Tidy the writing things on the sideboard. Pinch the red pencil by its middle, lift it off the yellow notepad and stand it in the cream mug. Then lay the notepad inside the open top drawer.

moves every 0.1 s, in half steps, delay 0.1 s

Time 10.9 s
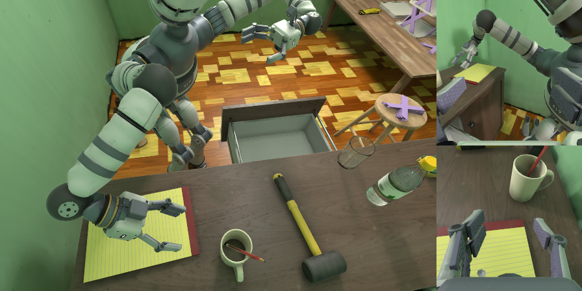C555 R475639287572569499510488401078e469579343 L530599409415507448448495585120e561590504

R459522501500470522506e475506478
R457524501500470524500e477508480
R459522501502472525505e479510480
R459522501502472525500e481508483
R459520501502470525506e480506485
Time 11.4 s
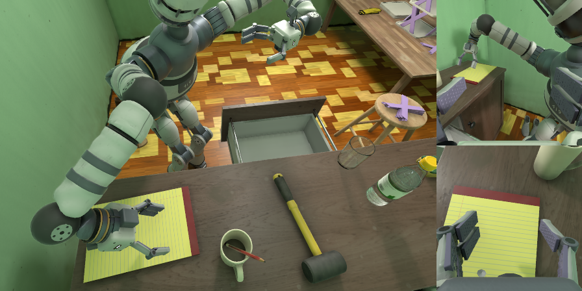C555 R465645288555582517536495407092e464583337 L530599409415507448448495585120e561590504

R459522501500470522500e486510486
R463520502501474520500e490510488
R471514501501480516500e489504492
R482510501500486512500e493502495
R490504498e496500499
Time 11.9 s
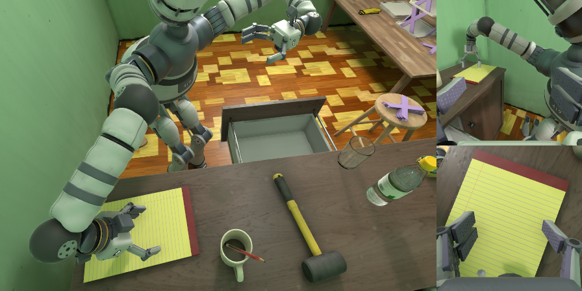C555 R456649288535589528556504417098e460584334 L530599409415507448448495585120e561590504

R498500500500498502500
R500500500
hold
hold
R500510500 L502500490504496503500
R500520500 L504498478507492507493
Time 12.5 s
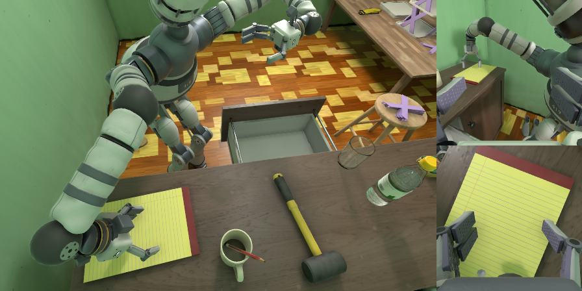C555 R455650288533590529558505418098e459585334 L530599409415507448448495585120e561590504

R500534500 L505498458512488514500e507500481
R500538500 L507498442517482521488
R504534503 L507500434520478524500
R509524508 L505502432522476526493
R523512520 L502506436522476526500
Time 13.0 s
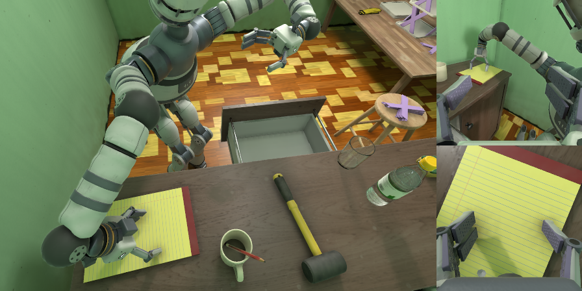C555 R456657288533590529558505418098e460587332 L531598399420503439440479577108e562589499

R543510535502500498500 L502512438524476526495
R553510545503500496500e545490532 L500518439524474526500
R557510550505500497500e547490536 L496520441524474526494
R557510550505500497500e546490540 L493524446522474526500
R560510552505500497496e542488541 L490528448522476526495
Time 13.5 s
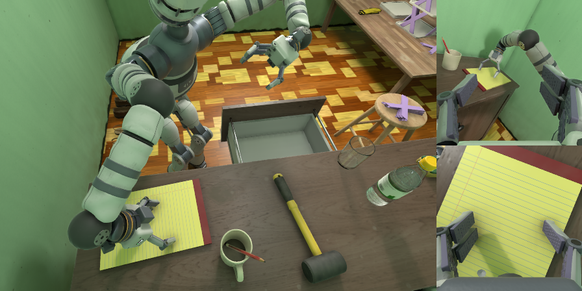C555 R465657296534589529557505418100e468584339 L530601383434501425435451558091e563588492

R562508553505502497508e540490541 L487532453522476526500
R564508555505506495500e539490545 L485536455524476526495
R562508553505514495500e535488546 L482540461524476524500
R560510552505520495510e534488550 L480546462524476524494
R560508552505526495497e534490554 L473552467522476524500
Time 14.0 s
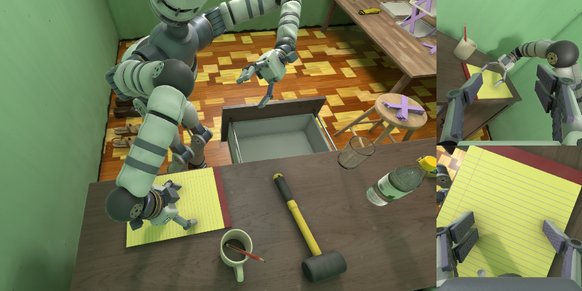C555 R479657309538588529553505415100e478580350 L527609372449504414439428533081e566592486

R558502552505528495490e533488558 L470556473524478524495e531662471
R558502552505528497500 L473560479524478526500e512672463
R557502550505528497500 L473560479522476526495e495646457
R548508540505524497500 L471566479522474526500
R534510530502516498497 L467570480520474526494
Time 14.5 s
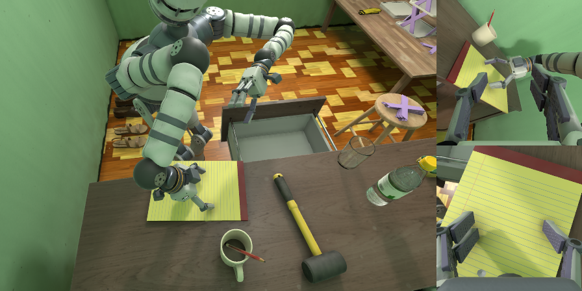C555 R494657321547586521532505405100e486577366 L519623365465514407452412505064e570625478

R519508517502508498500 L460574485522476526500
L457578489522476526495
L453582492522476526500
R504510503502500500490 L452586494522476526495
R504510503502500500490 L452588498522478524500
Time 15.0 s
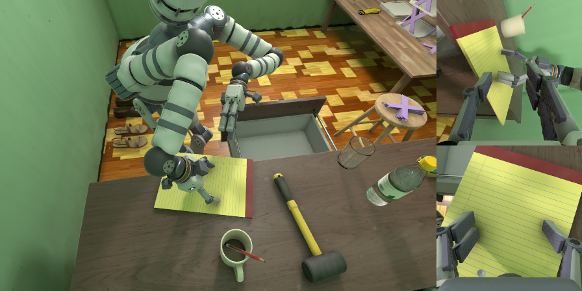C555 R498657325550585517524505403099e488576371 L510642362480526406474406479053e562649466

R504512501500500500505 L453586500523480522500
L463568502517484517500
L473546502512488512500
L488524500
R502508500 L496508499502498502497
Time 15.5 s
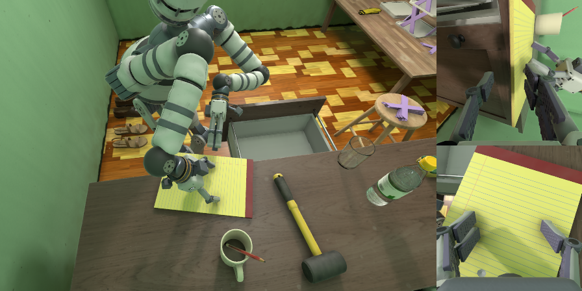C555 R498657325549585518524506403100e488576371 L500660362490538408495408462048e549664459

R502508500 L500502500
hold
hold
hold
hold
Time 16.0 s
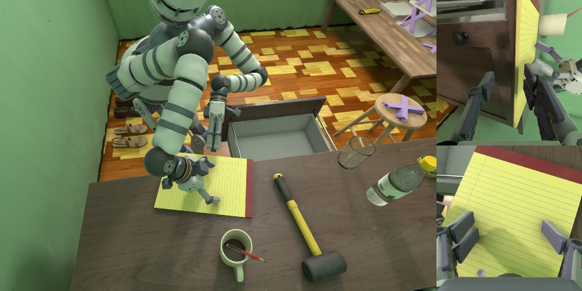C555 R498657325549585517524506403100e488576371 L499661362490539408496408461045e549665459

R502488500500500500518 L498500486
R502466498 L496500473
R502436488e486476512 L493500456
R498420477e479474503 L493500446
R495416457e474476484 L492500440
R494422440e469482465 L491500442
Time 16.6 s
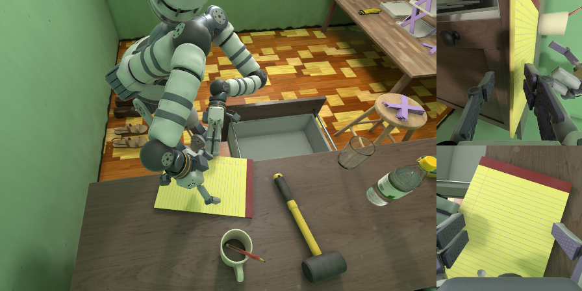C555 R498647323549585517524506403120e486572373 L498661354490539408496408461045e546664453

R493424432e467486452 L493498454
R493430432e466490450 L495496471500500500475
R495440442500500498500e469492456 L498486488
R495458459e475496466 L500478500500500500460
R498476477 L502466502500500500460
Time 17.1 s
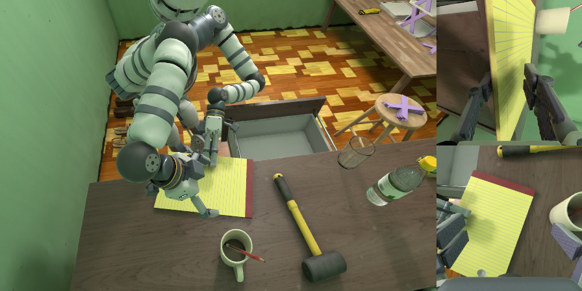C555 R496629308549585518525507403120e478569364 L496660345490539409496408461045e543661445

L500456498498500500460
L498444489498500500475
L498448486
L498452486
L500464490
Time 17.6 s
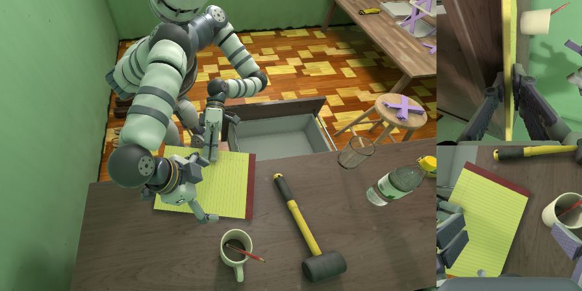C555 R496626305550585518524506403120e476569361 L496648343490537408496407463009e544656440

L499478496
L498490498
L500496500
hold
hold
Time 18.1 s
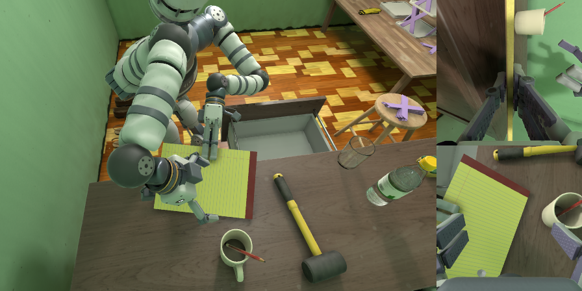C555 R496626305550585518524506403120e476569361 L496644342490540409496408460008e544652437

L500486500
L500474502
L507454507496504499500
L520444515494508497500
R500500500 L543440533493514495500
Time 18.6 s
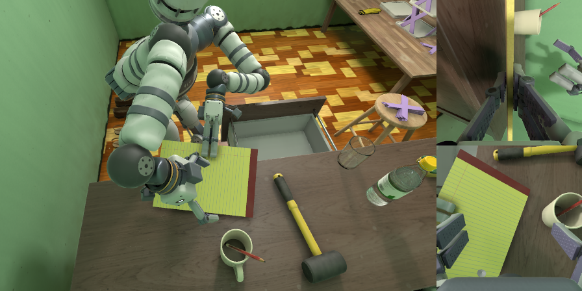C555 R496626305550585518524506403120e476569361 L496639343489540409495408461008e545649436

L559446550491518492500
L573454565491520492500
L575458573495520493500
L574460579501514496500
L572464583507508497500e549448597
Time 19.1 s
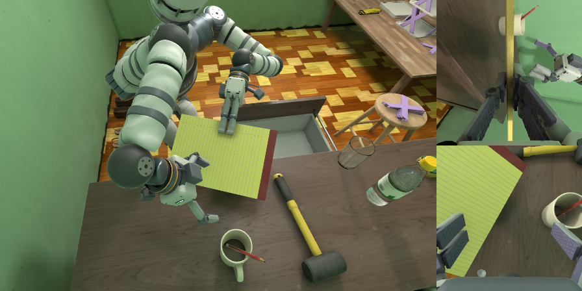C555 R496626305550585518524506403120e476569361 L510627355476537410485407466008e560642452

L573468587512502498500e547422609
L575474585518494501500e535414607
L580484580522484502500e522418603
L583494572524478502500e508438586
L591504564524472502500
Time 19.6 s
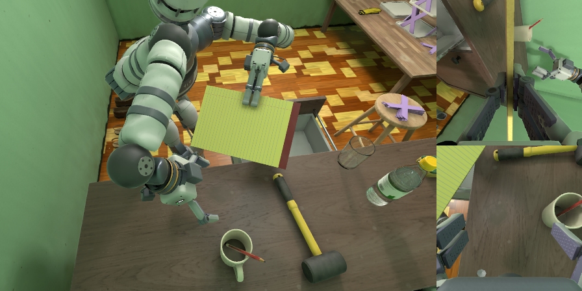C555 R496626305550585518525506403120e476569361 L529619376476548416484412455008e570624477

L595512554524470502500
L600522543524466502500
L602526535520466501500
L603530529518466499500
L599532524516468499500
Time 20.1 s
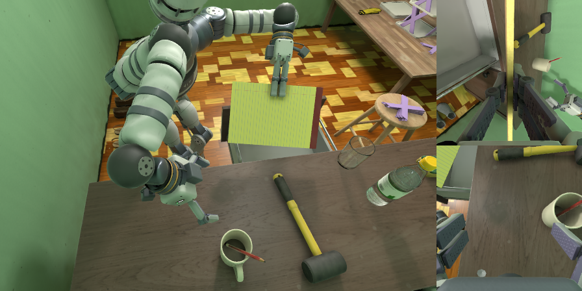C555 R496626305550585518524506403120e476569361 L552623388495565424499424435008e570617490

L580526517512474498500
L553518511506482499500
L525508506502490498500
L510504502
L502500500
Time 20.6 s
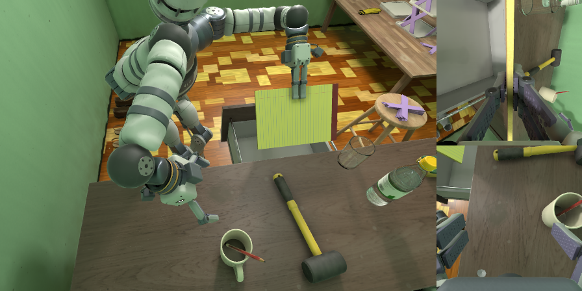C555 R496626305550585518524506403120e476569361 L569628392510572431511430429008e570616492

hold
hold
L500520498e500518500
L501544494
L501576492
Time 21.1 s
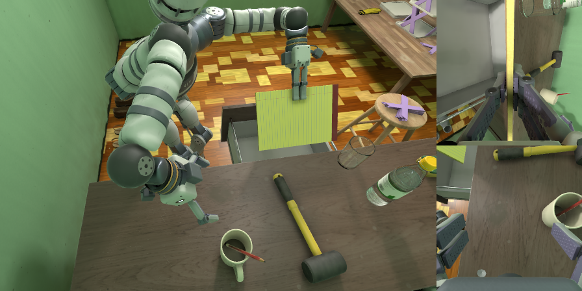C555 R496626305550585518524506403120e476569361 L569631392510572431511431429008e570617492

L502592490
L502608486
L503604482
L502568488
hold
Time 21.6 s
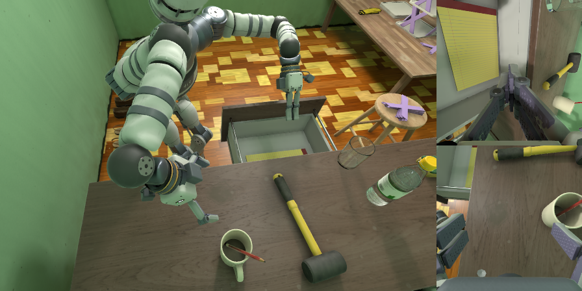C555 R496626305550585518524506403120e476569361 L570654388510572431511430429000e569627494

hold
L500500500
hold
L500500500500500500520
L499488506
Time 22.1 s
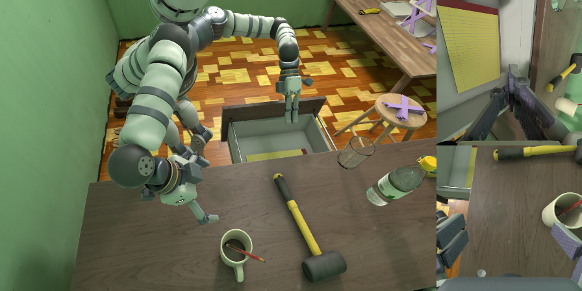C555 R496626305550585518524506403120e476569361 L570655388510571431511430429000e569629494

L498472512500500500540
L497448518500500500540
L496432524500500500540
L495422528500500500540
L495422528500500500540
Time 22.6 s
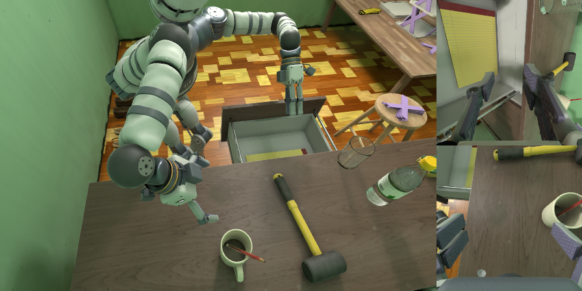C555 R496626305550585518524506403120e476569361 L569644392511571431511430430049e569624496

L496432524500500500540
L497448518500500500540
L498470510
hold
L500498500
